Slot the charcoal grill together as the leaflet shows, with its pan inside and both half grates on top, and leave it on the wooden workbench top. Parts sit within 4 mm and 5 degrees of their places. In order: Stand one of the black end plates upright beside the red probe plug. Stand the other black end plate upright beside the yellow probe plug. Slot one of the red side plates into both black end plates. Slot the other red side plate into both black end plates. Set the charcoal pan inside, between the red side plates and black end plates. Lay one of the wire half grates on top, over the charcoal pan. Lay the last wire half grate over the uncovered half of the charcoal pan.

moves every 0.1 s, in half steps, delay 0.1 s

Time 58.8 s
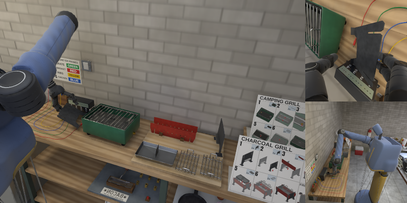C529 R360701583551586500414551501106t500435677i515564677m485564678e386552549

R523478498
R519484498
R515488500
R511490500
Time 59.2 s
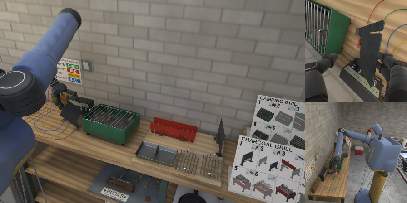C529 R364697583550586500414550501106t500435677i515563678m485564678e391548548

R505492498m500497501
hold
hold
hold
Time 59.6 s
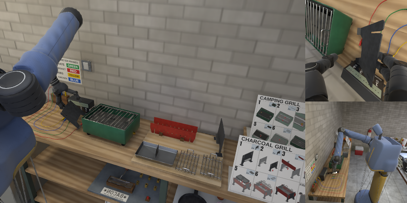C529 R366697583550586500414550501106t500435677i515563678m485563678e392547548

Rm500497500
R499498498t500502500m500499500
R498498496500502500500t500509500i500493500m500494500
R498498496t500516500i500488500m500489500
R501498497499500503500t500522499i500482500m500482500
R504496498500500504500t500513499i500488500m500488500
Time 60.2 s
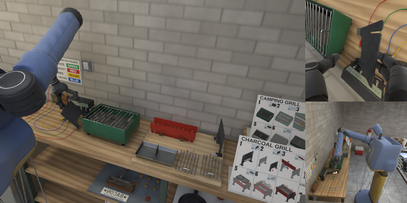C529 R366697583550586499414550502094t500443677i515559678m485560678e393547548

R505494498500500504500t500510499i500489500m500489500
R505494498500500504500t500499500i500498500m500498500
R505496498501500506500t500513498i500483498m500483498e529494496
R505496498500500509500t500513498i500483498e535494495
